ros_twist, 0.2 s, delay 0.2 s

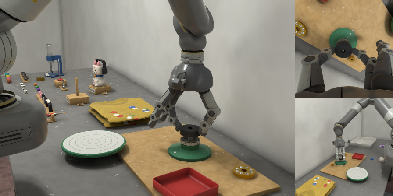R 564 -62 92, 0 1 -100, -37 93 1, 49, tips 0 -38 176, 30 102 173, 0 34 178, -30 102 173. Camera -114 -771 453, 58 77 -28, 80 -60 -1

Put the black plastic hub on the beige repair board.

twist: {linear: {x: 0.001, y: 0.117, z: 0.057}, angular: {x: 0.00, y: 0.00, z: 0.00}}
gripper: {position: 0.034}
thumb: {thumb_x: 0.000, thumb_y: 0.000, thumb_z: 0.000}
index: {index_x: 0.000, index_y: -0.006, index_z: 0.002}
middle: {middle_x: 0.000, middle_y: 0.000, middle_z: 0.000}
ring: {ring_x: 0.000, ring_y: -0.011, ring_z: 0.002}
